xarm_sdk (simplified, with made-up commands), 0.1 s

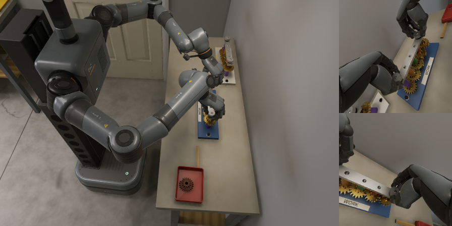R 614 -62 133, 0 0 -100, 99 -11 0, 21, tips 13 27 123, 25 63 125, 6 64 125, -13 57 121. L 603 109 131, 0 0 -100, -85 53 0, 20, tips 18 -27 123, 25 -65 125, 6 -63 124, -13 -57 121. Base. Camera 503 -674 981, -7 57 -82, 99 12 0
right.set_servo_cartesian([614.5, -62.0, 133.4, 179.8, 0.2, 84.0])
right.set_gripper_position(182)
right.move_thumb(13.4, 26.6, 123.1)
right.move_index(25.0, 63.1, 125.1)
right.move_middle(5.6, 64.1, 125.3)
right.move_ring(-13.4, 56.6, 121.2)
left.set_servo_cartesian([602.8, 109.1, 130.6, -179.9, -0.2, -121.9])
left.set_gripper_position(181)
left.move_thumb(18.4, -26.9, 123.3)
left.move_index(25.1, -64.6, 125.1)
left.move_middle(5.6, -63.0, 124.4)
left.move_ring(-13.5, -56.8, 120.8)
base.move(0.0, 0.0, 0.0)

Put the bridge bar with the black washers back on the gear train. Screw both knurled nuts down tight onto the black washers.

right.set_servo_cartesian([614.8, -61.9, 133.3, 179.7, 0.2, 78.9])
right.set_gripper_position(52)
right.move_thumb(22.4, 57.7, 111.1)
right.move_index(23.5, 45.1, 118.5)
right.move_middle(5.6, 52.0, 120.3)
right.move_ring(-13.6, 56.6, 121.2)
left.set_servo_cartesian([603.1, 109.4, 130.9, -179.7, -0.4, -126.9])
left.set_gripper_position(48)
left.move_thumb(20.6, -57.3, 111.9)
left.move_index(23.1, -43.1, 116.9)
left.move_middle(5.6, -55.3, 121.0)
left.move_ring(-13.9, -57.3, 120.8)
